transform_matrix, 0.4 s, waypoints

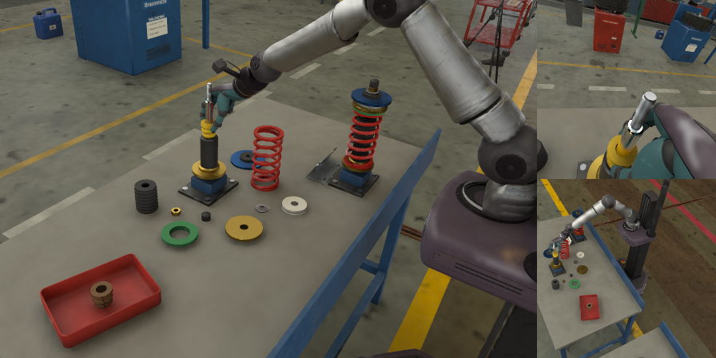R 752 8 946, 18 33 -93, 88 -47 0, 34, tips 15 23 124, 24 72 126, 6 72 126, -10 43 56, -22 42 51. Base. Camera 65 869 1502, 42 -72 -55, -84 -54 7
matrix: 0.438 0.880 0.181 0.752 0.816 -0.474 0.330 0.008 0.377 0.003 -0.926 0.946; gripper: 0.034; thumb: 0.015 0.023 0.124; index: 0.024 0.072 0.126; middle: 0.006 0.072 0.126; ring: -0.010 0.043 0.056; little: -0.022 0.042 0.051
base: 0.000 0.000 0.000

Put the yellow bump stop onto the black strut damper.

matrix: 0.436 0.882 0.180 0.752 0.819 -0.472 0.327 0.008 0.373 0.005 -0.928 0.946; gripper: 0.036; thumb: 0.015 0.021 0.124; index: 0.024 0.074 0.126; middle: 0.006 0.074 0.126; ring: -0.011 0.043 0.056
